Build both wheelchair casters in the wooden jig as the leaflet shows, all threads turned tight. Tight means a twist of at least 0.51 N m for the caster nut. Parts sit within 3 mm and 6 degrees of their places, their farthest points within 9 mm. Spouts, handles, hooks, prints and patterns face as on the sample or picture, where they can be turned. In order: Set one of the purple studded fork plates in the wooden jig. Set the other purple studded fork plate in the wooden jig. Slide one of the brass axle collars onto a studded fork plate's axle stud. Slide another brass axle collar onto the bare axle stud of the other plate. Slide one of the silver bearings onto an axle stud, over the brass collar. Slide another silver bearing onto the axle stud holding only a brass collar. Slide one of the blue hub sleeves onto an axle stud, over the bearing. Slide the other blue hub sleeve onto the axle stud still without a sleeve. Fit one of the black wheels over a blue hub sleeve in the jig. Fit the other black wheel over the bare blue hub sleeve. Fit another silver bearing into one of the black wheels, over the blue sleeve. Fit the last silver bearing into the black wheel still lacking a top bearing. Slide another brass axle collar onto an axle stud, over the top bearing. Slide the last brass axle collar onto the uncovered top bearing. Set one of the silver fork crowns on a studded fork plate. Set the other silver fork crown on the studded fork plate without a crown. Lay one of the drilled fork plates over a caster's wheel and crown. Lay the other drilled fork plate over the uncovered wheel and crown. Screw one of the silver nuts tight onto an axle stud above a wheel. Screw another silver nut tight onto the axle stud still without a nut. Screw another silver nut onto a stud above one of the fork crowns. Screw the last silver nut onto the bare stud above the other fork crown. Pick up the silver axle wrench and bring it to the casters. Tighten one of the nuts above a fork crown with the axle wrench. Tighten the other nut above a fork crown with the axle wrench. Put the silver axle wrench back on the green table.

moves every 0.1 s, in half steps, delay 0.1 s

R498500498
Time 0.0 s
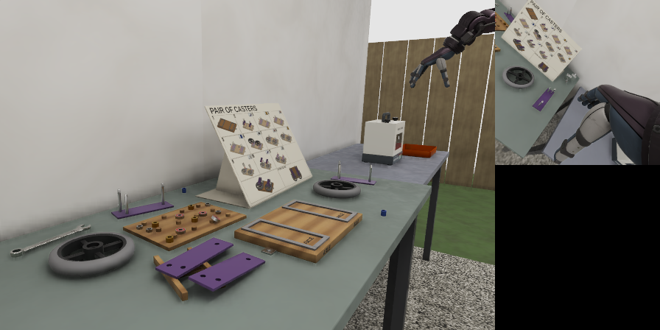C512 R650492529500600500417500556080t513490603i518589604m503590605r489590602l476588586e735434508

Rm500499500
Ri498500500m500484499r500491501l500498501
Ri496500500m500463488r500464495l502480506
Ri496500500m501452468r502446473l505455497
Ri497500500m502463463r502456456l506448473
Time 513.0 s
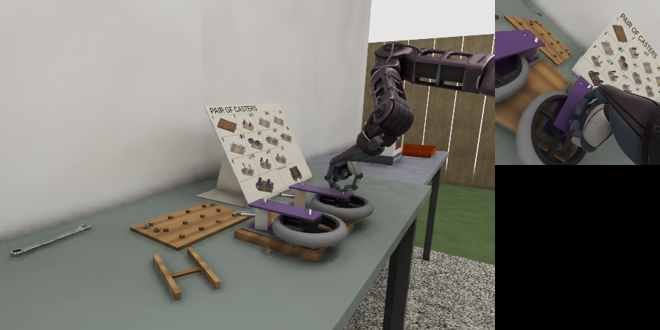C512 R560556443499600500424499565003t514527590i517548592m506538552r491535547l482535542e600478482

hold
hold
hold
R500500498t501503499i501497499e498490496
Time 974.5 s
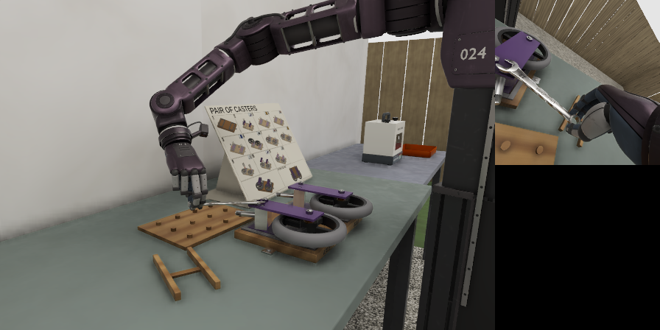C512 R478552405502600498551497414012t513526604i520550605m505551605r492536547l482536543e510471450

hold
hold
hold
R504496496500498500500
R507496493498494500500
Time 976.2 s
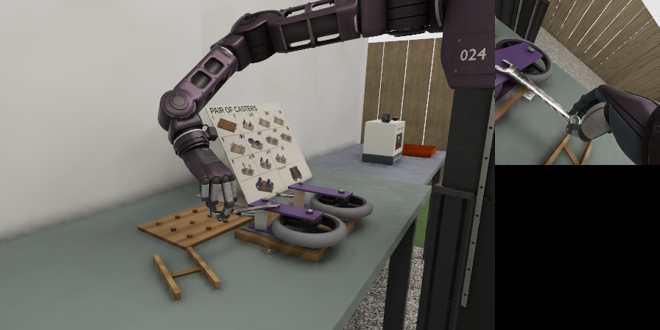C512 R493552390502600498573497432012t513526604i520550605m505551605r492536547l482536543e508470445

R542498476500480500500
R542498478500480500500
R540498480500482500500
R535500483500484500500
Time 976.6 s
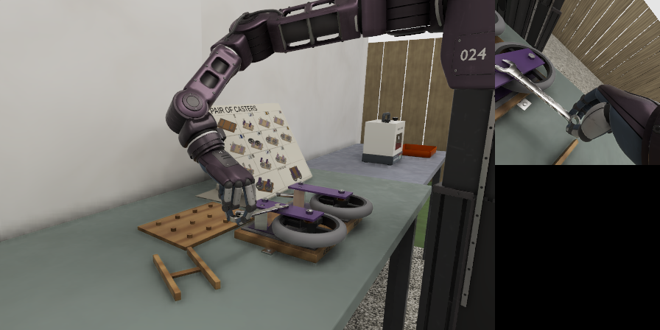C512 R501552386503600498582497443012t513526604i520550605m505551605r492536547l482536543e507470443

R521500490
hold
hold
R502498500
hold
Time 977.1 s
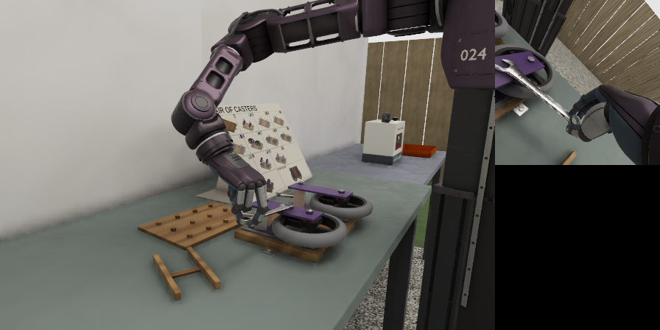C512 R504552384503600498585497447012t513526604i520550605m505551605r492536547l482536543e507471442

R506500501
R510500505502502504500
R517504515503502506500e503490514
R522508524
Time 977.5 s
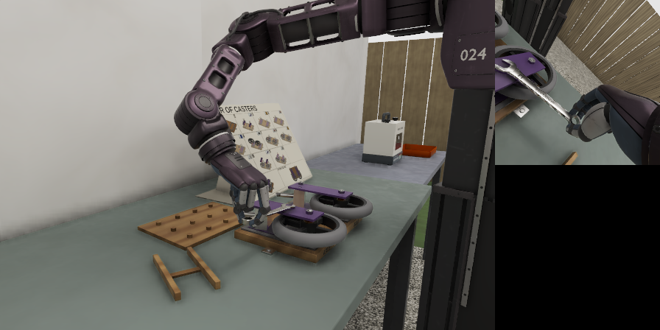C512 R505552385501600499584498446012t513526604i520550605m505551605r492536547l482536543e507470442

R525510530
R527512534
R523510530
R518508526
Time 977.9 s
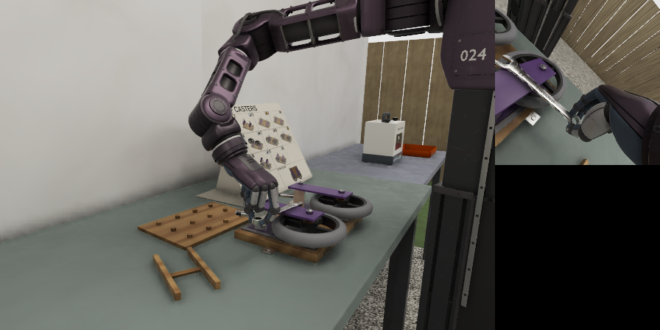C512 R510555391500600499584499446012t513526604i520550605m505551605r492536547l482536543e509469447

R514506519
R509504513
R507502507502500500500
R504500504
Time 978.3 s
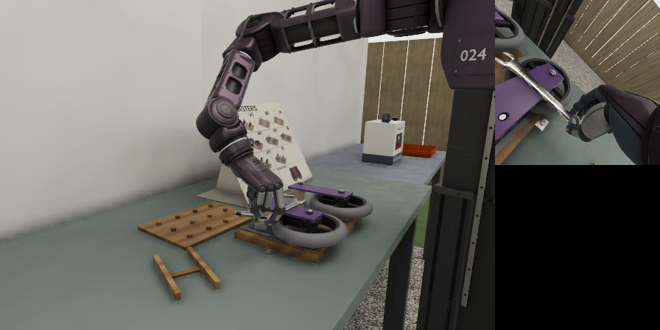C512 R512556395500600499584499446012t513526604i520550605m505551605r492536547l482536543e510470451

hold
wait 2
Rt500509498i499496499m500496499
Rt499500500i500499500m500499500
Rt500498500i500502500m500502500
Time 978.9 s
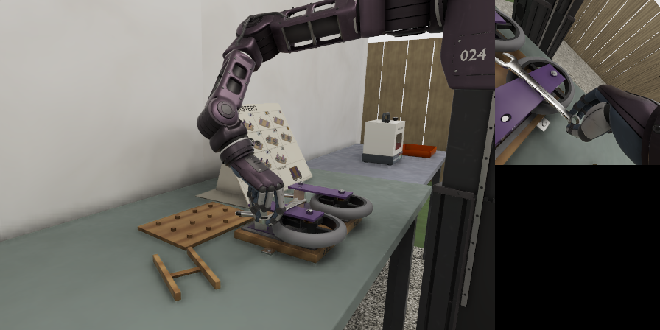C512 R512556396500600500584500446013t513525604i520550605m505552605r492536547l482536543e511470451

Rt500496500i500504500m500504500
Rt500493500i500510500m500509500r500500501l500500501
Rt500493500i500509500r500497503l500498504
Rt500496500m500505500r500498505l500499503
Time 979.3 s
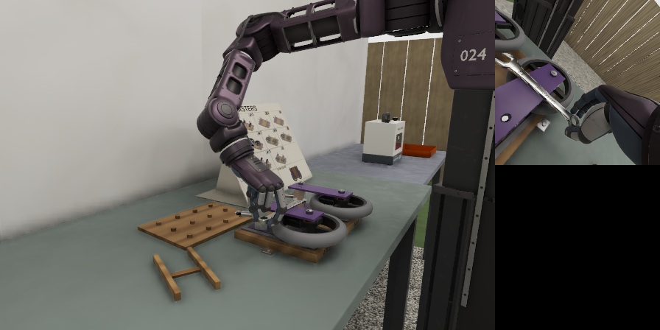C512 R512556396500600500584500446028t512518605i520559605m505559605r492535548l481535544e511470451

Rt500499500r500499503l501498504
Rr500500502l500500502
Rr500500502
Rl500500501
Rr500500502l500500501
R502496500r500500502
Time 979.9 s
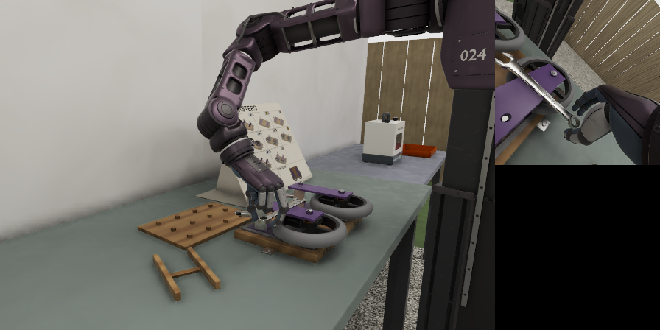C512 R512556396500600500584500446031t512517605i520561605m505561605r492534553l482534548e511470451

R502492500l500500501
R502486498r500500502l501499502
R502480498
R502474500
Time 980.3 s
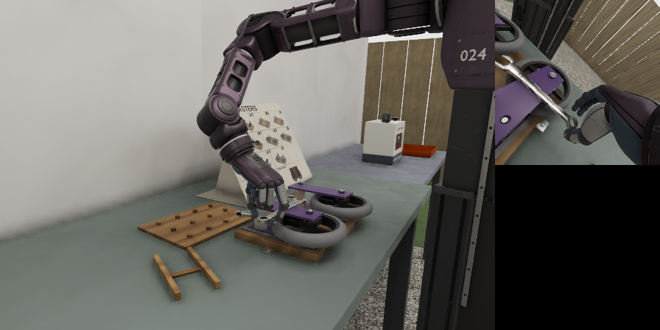C512 R512554396500600500584500446031t512517605i520561605m505561605r492534555l482533550e511469452

R502468500
R502472500
hold
R502496498
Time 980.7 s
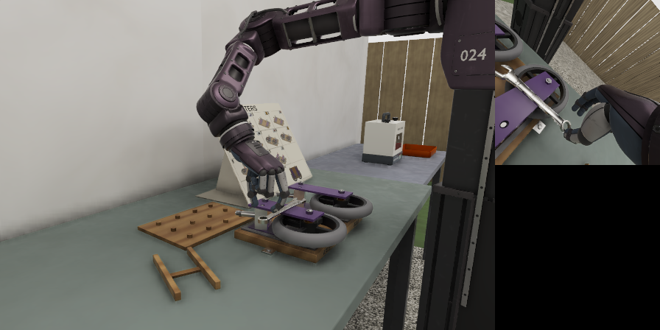C512 R513549396500600500584500446031t512517605i520561605m505561605r492534556l482533550e512467455

hold
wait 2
Rt500497500i499504501m500497498
Rt500489501i498513501m499486489
Rt500479500i496522500m499478474
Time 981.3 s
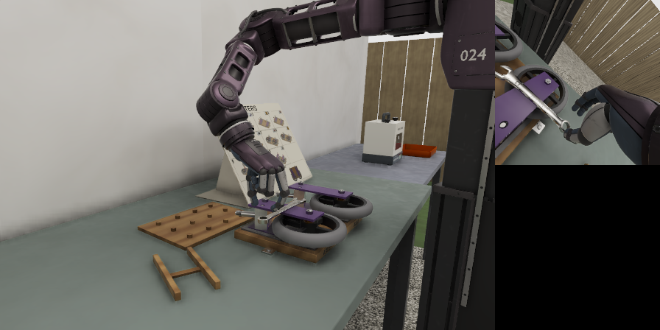C512 R513549396500600500584500446031t512517605i520562606m505560605r492534556l482533550e512467455

Rt500476499i495523498m500480466
Rt501482498i495516497m501489471
hold
Rt500496499m501499494
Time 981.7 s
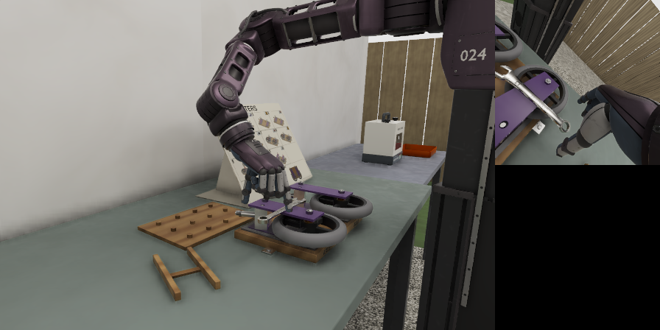C512 R513549396500600500584500446058t513491604i514588604m505536568r492534556l482533550e512467455

Rm500500496
Rm500501497 B499500499
B493497494
B481492484
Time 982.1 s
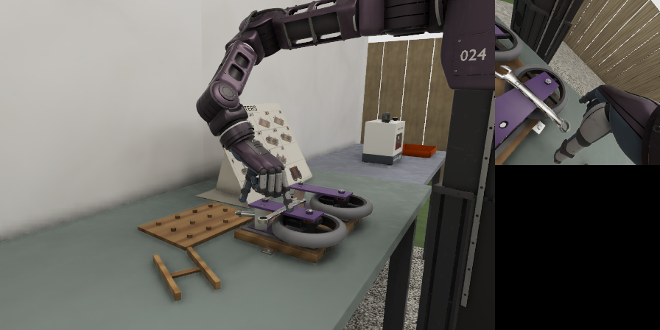C512 R513549396500600500584500446060t513490603i513588604m505536563r492534556l482533550e512467455

B467487473
R507498509498500502500 B456484463
B449482458
B445480455
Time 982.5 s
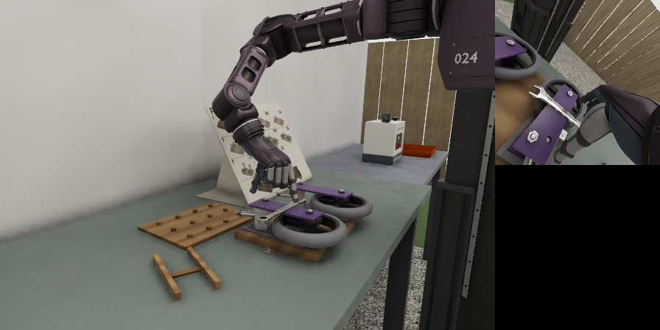C512 R521549420500600500579500438060t513489603i513588604m505537562r492534556l482533550e530467484

R501498494 B445480455
B450482458
B458485464
B469489474
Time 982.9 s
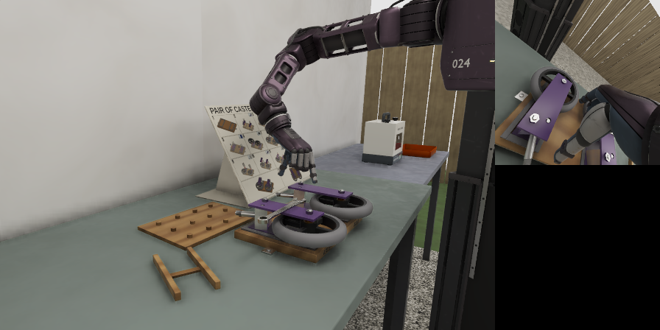C512 R537549451500600500571500430060t513489603i513588604m505537562r492534556l482533550e549467508

B482493484
hold
hold
hold
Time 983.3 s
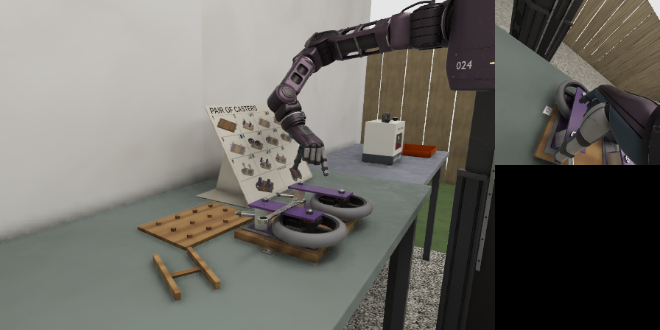C512 R545548464499600500567500426060t513489603i513588604m505537562r492534556l482533550e559467520

hold
hold
hold
hold
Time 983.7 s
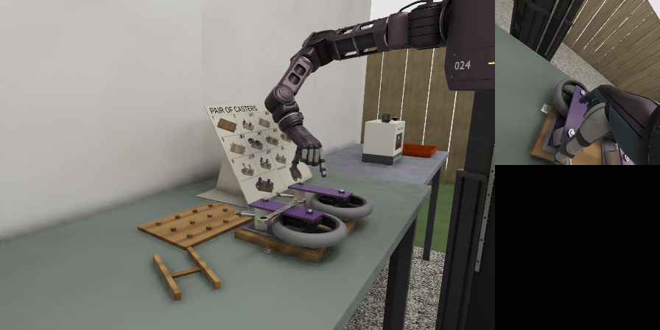C512 R544549463500600500567500426060t513489603i513588604m505537562r492534556l482533550e559467520

hold
R495500484500498500500t500503501i500497501
R489498469500496500500t500509500i499490497
R481498441502494500500t500511496i500488493
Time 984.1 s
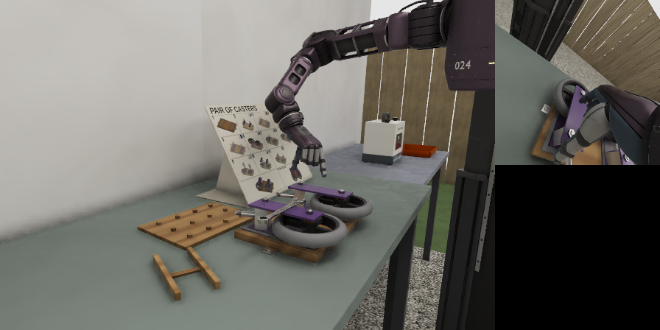C512 R543549462500600500567500426059t513490603i513587604m505537562r492534556l482533550e559467520

R471498420502490498500t500512492i500488488
R465498403502488498500t500512487i500490488
R463498397502488500500t501511490i501490493
R463498397502488500500t501512493i501490497e451512402
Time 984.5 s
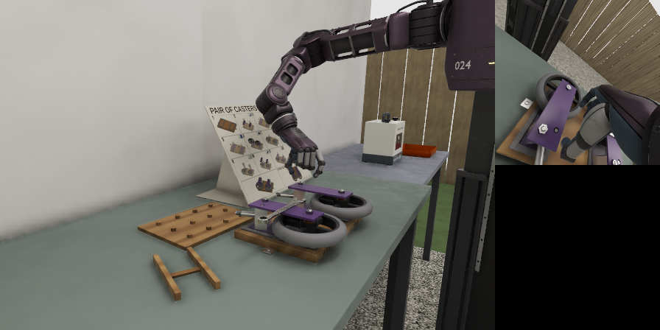C512 R538548447501600501572500431036t513505597i513571594m505537562r492534556l482533550e549469507

R463498399500488500500t501511498i501492500e456510395
R463498397500488500500t500506499e464512391
R465498401502488500500i501495500e474516390
R470498414502490500500
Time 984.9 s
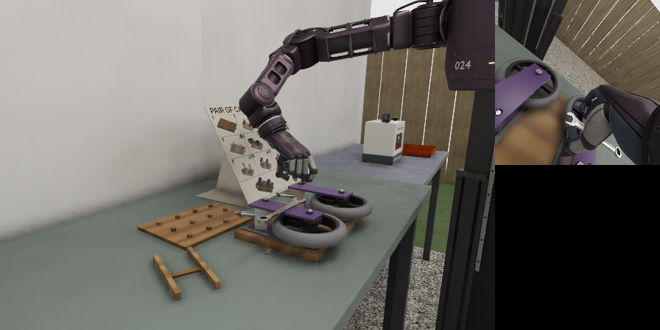C512 R529548426502600502578500437018t514518591i514560592m505537562r492534556l482533550e539472485

R478498432500492500500i500498500
R488498461t501503500
hold
Rt500502500i500497499r500500499l500500499
